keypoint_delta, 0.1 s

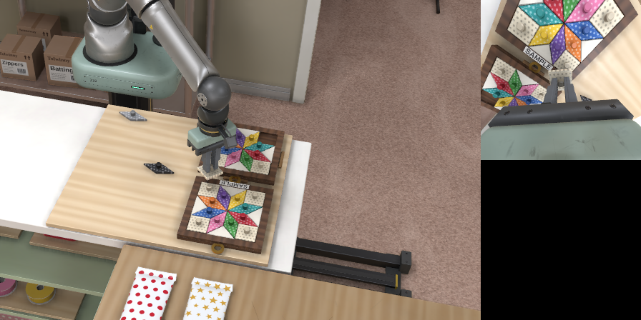R 4 1171 1232, 0 100 0, -83 0 -56, 13. Camera 1265, 5 68 73, 100 -7 0

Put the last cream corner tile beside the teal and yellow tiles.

R535500540491500492509501512
